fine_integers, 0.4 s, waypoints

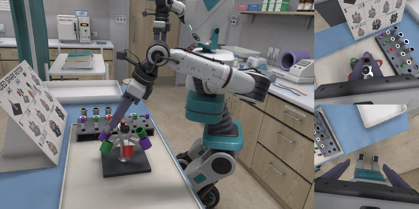R 299 57 281, 0 0 -100, 0 -100 0, 128. L 298 600 157, 49 2 -87, 19 -98 9, 29. Base. Camera 13 1221 486, 22 -90 -37, -96 -26 6
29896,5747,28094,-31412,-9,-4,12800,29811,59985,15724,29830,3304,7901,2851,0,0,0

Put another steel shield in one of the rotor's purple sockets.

29940,5780,28054,-31412,-7,2,12800,31921,59911,11896,29859,3283,8014,0,-31,-1,4
